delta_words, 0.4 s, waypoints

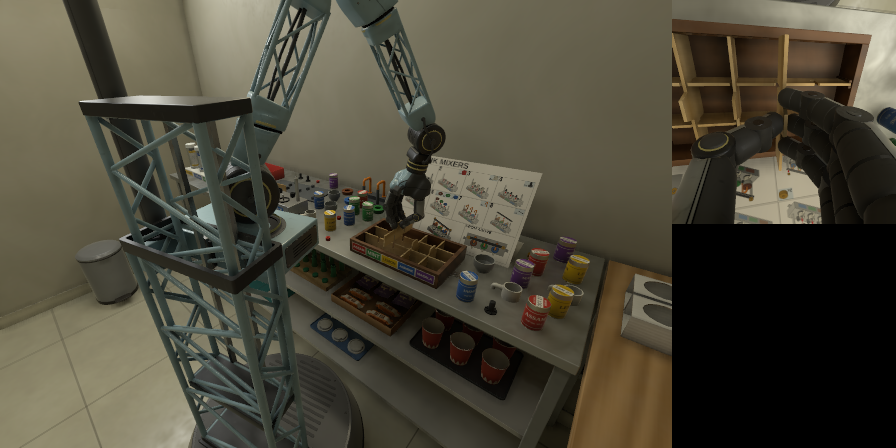R 195 448 874, -16 98 10, -72 -19 67, 0, tips 0 -12 175, 30 2 176, 0 10 178, -30 4 176. Base. Camera 1367, -1 46 89, 100 3 0

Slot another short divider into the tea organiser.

R left 1 down 5 away 1 tipnear 1 open 1t500507497i500500500m500487494r500500500 B500500500
